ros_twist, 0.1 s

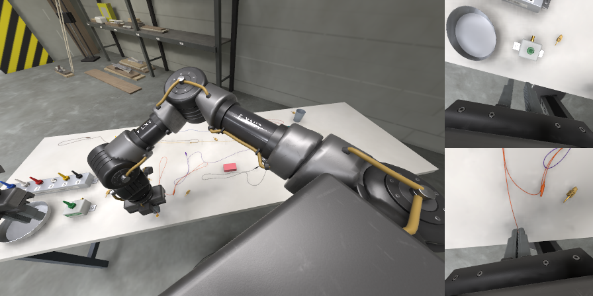R 415 61 41, 0 0 -100, -23 -97 0, 1. L 531 356 141, 0 0 -100, -31 -95 0, 22. Base. Head -32 48. Camera 118 -41 600, 57 -36 -74, -53 -85 0

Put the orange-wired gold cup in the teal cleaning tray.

right_twist: {linear: {x: 0.041, y: -0.117, z: 0.213}, angular: {x: -0.01, y: 0.00, z: 0.27}}
right_gripper: {position: 0.000}
left_twist: {linear: {x: 0.000, y: 0.000, z: 0.000}, angular: {x: 0.00, y: 0.00, z: 0.00}}
left_gripper: {position: 0.022}
cmd_vel: {linear: {x: 0.000, y: 0.000}, angular: {z: 0.00}}
head: {pan: 0.00, tilt: 0.00}
